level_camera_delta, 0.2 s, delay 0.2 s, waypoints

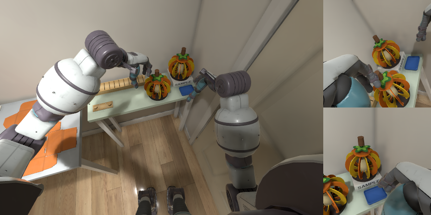R 164 547 433, -47 88 9, 41 12 91, 119, tips 21 -14 152, 30 130 154, 6 130 155. L -97 478 446, 0 100 1, -48 1 -88, 68, tips 21 -13 153, 34 -102 155, 9 -102 154. Base. Camera 758, 0 86 51, 100 0 0

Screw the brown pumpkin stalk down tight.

R500500501500500500500 L483496471499502500502t500501500i500499500m500499500 B501500500
